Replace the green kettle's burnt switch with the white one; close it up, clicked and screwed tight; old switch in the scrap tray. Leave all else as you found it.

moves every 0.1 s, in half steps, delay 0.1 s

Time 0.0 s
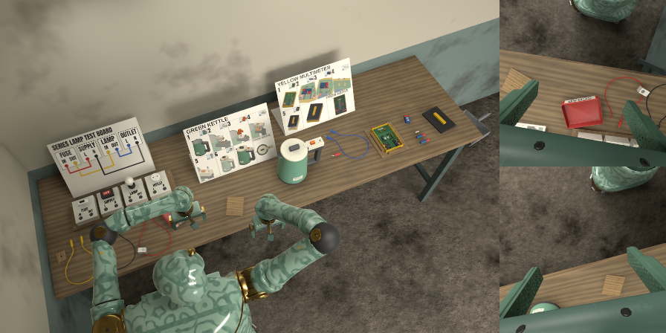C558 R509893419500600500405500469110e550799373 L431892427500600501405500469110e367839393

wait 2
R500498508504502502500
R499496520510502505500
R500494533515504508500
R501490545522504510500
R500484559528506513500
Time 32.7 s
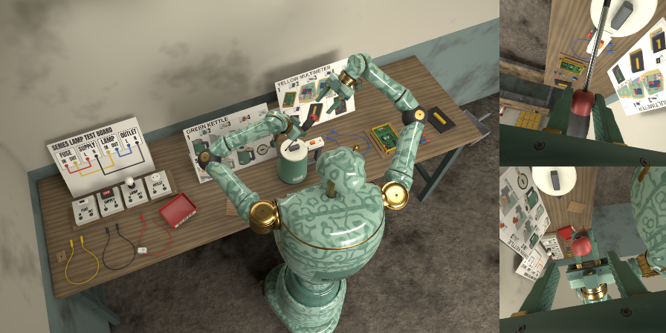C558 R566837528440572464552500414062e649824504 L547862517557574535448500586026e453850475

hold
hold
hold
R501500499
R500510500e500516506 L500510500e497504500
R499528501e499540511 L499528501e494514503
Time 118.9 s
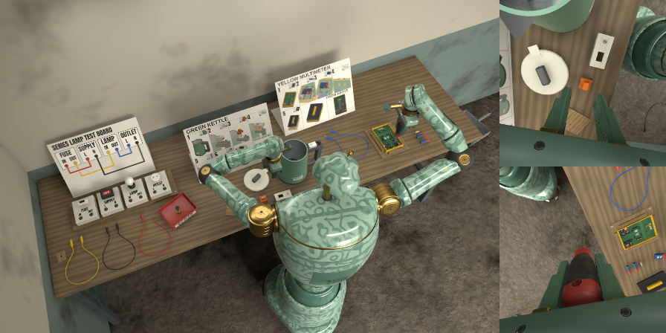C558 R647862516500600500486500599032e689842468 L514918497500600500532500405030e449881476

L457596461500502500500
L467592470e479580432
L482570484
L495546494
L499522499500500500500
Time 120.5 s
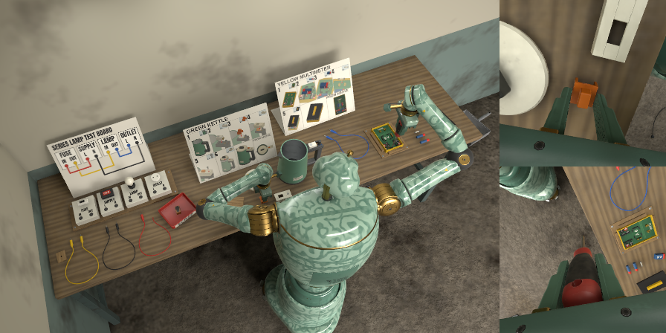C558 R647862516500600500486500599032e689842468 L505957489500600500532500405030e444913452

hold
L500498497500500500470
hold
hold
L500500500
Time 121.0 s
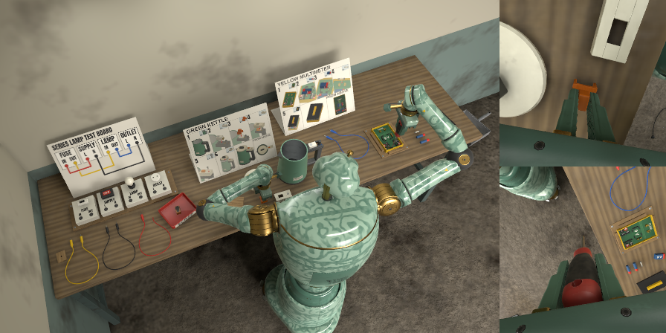C558 R647862516500600500486500599032e689842468 L505958489500600500532500405013e444913451

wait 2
L500486500
L500470500
L499440499
L500414500
L508396503
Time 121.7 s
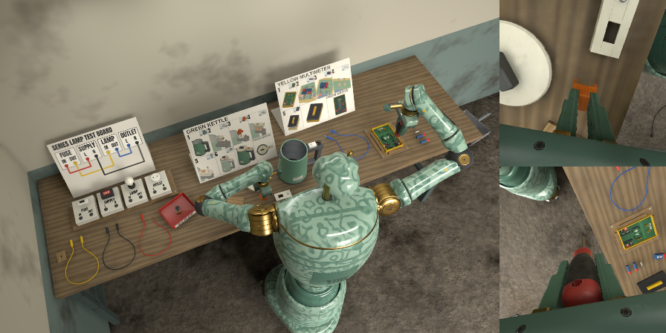C558 R647862516500600500486500599032e689842468 L505948489500600500532500405013e443909454

L519390509
L536390516499498501500
L550392522
L558394528e549414575
L562396530
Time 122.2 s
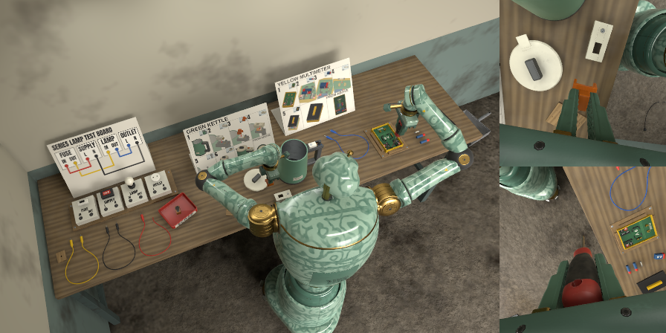C558 R647862516500600500486500599032e689842468 L512922493500600500533500406013e446885472

L572410532500498500500
L582426536
L594448544501498499500
L602468547
L608482553
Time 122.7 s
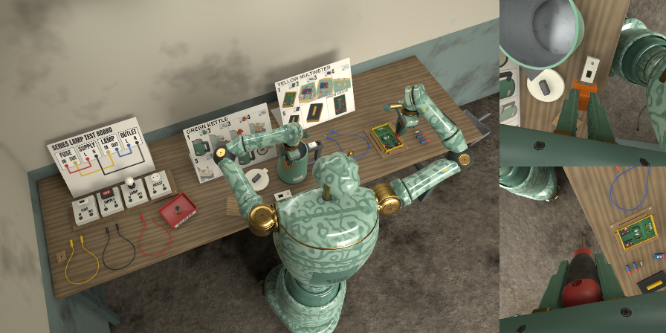C558 R647862516500600500486500599032e689842468 L536899504499600499534500406013e466865489

L605492562
L590498578503498497500
L572502591e597522520
L548512597
L528524591
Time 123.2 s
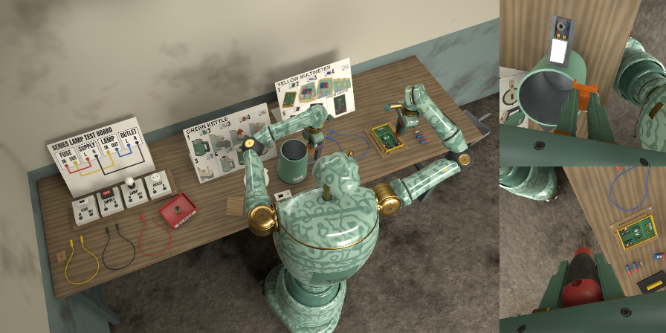C558 R647862516500600500486500599032e689842468 L560897524500600499535499406013e495864498

L512528564
L504528534
L499518514
hold
hold
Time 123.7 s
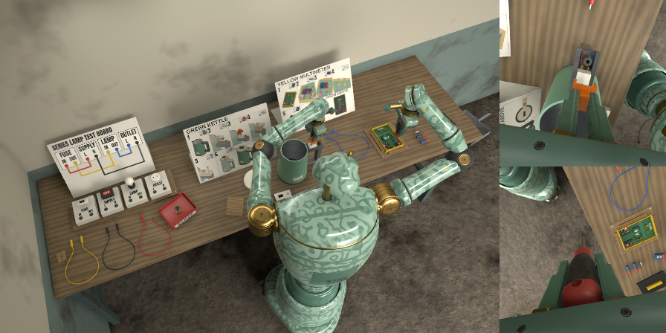C558 R647862516500600500486500599032e689842468 L563903536500600500535500406013e505870499

hold
L500508500500498500500
L501518501
L500524500
L500524500
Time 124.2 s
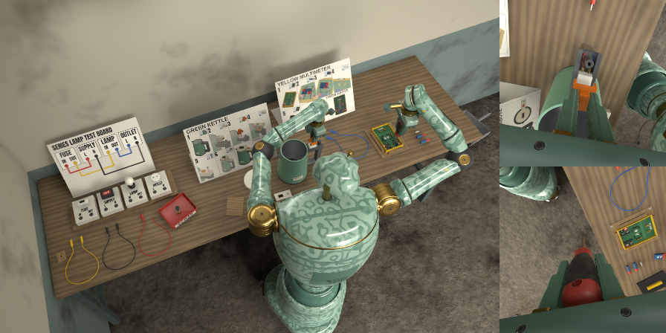C558 R647862516500600500486500599032e689842468 L563906537500600500536500407013e505872499

L500518497
L500510497
L500504500
hold
hold
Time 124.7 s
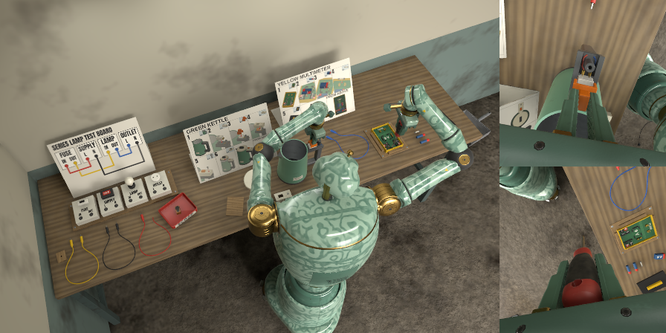C558 R647862516500600500486500599032e689842468 L563909537500600500536500407013e505875499

hold
hold
L500500497
L500510497
L499518499
L499512499
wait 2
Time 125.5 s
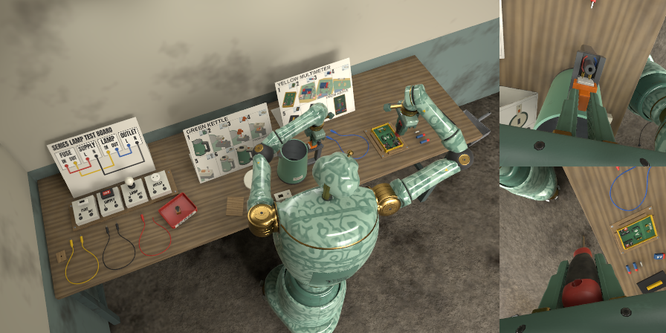C558 R647862516500600500486500599032e689842468 L563912537500600500536500407013e505877499

L499506499
L499510499
L500516500
L500518500
L499518499
hold
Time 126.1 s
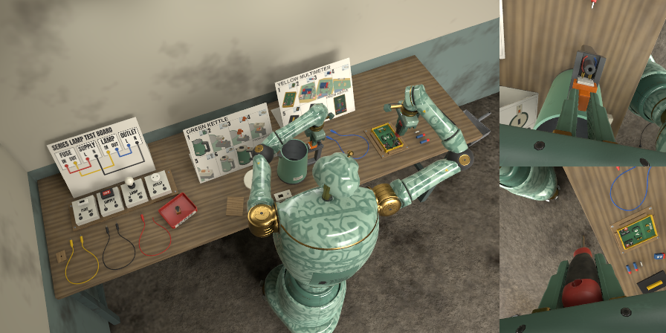C558 R647862516500600500486500599032e689842468 L563912537500600501536501407013e505878499

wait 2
L500512500
L500506500
L499502499
L499496499
hold
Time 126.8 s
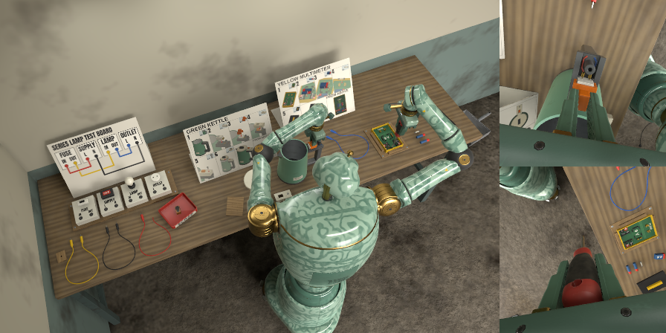C558 R647862516500600500486500599032e689842468 L563912537500600501536500407013e505878499

hold
hold
L500496497500502500517
hold
L499498499
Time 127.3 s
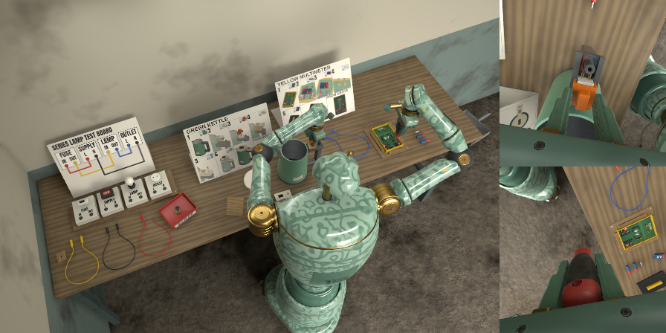C558 R647862516500600500486500599032e689842468 L563912536500600501535501406030e505878499

hold
hold
hold
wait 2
L499486499
L496472496
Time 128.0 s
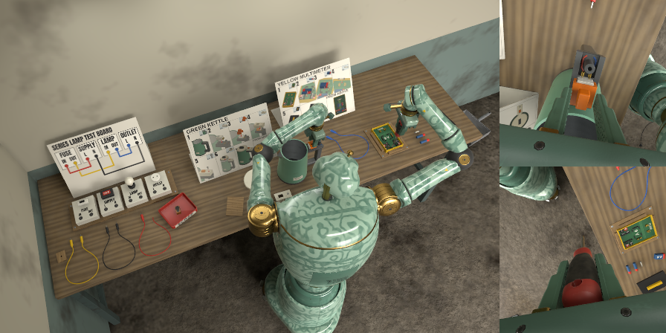C558 R647862516500600500486500599032e689842468 L563912537500600500535500406030e505877499

L483462478
L465460456
L441470432499500501500
L425486414
L418498404497502500500
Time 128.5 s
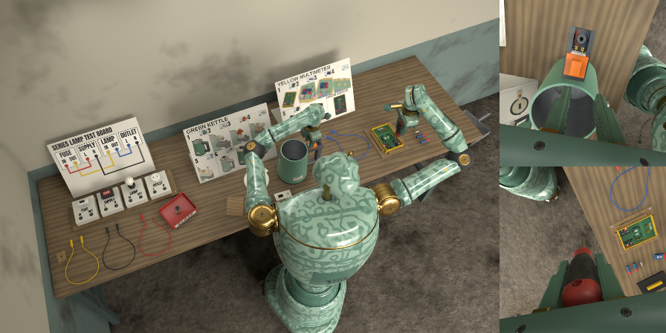C558 R647862516500600500486500599032e689842468 L556903528500600501535501406030e493870498

L418502401497502500524
L420514403e405508464
L425530409496502501500
L437556422
L451580440497502500500
